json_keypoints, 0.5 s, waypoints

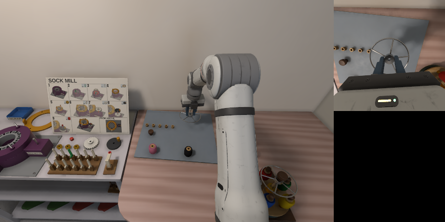R 682 41 125, 11 2 -99, 11 -99 0, 28. Base. Camera 8 152 721, 76 2 -65, 3 -100 0
{"arm": {"points": [669.0, 39.0, 244.0, 679.4, 64.5, 124.8, 684.9, 17.1, 124.7]}, "base": [0.0, 0.0, 0.000]}

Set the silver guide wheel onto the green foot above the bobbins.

{"arm": {"points": [574.0, -123.3, 311.4, 580.8, -100.2, 191.9, 590.3, -142.1, 192.0]}}
